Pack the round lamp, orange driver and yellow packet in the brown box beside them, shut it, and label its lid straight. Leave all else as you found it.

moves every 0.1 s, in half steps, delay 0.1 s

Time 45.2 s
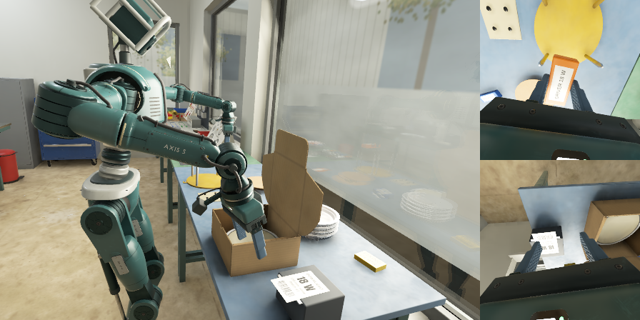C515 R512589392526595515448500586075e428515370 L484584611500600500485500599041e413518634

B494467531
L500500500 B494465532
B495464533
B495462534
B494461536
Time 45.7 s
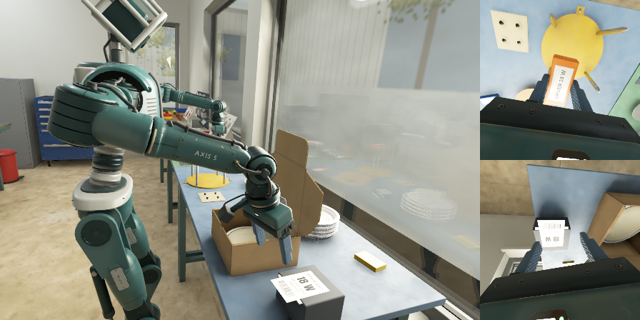C515 R525589388524595518439500579075e444515356 L471584603500600500474500596041e399518617

B494460536
B494460537
B494459537
B494459537
B494459537
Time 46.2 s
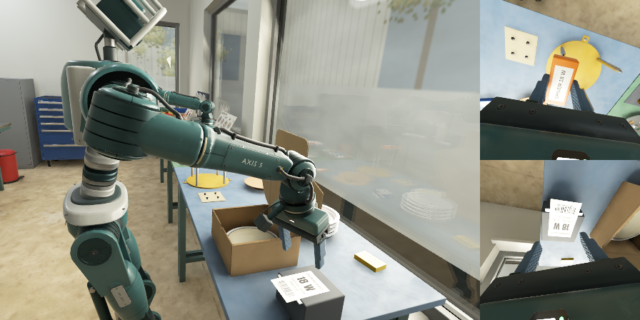C515 R541589386521595521429500570075e464515343 L459584591500600500461500592041e385518596

B494459538
B494459537
B494460536
B494461536
B494462535
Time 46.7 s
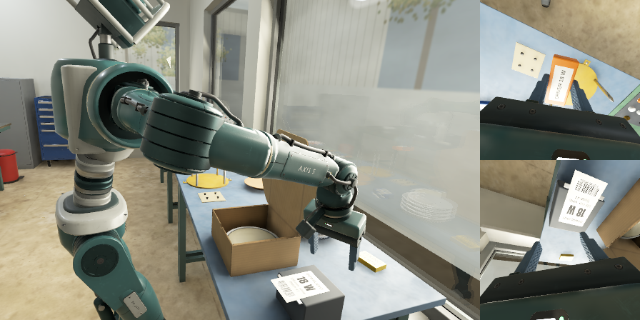C515 R557589385518595524420500560075e487515332 L448584577500600500449500586041e374518572

B494462534
B495464533
B495466531
B495468530
B495469528
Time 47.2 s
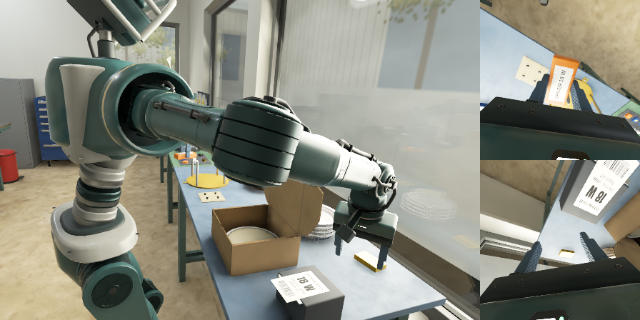C515 R571589387515595526413500549075e509515326 L439584564500600500438500579041e366518549

B495471526
B496473524
B496476522
B497478520
B497481518
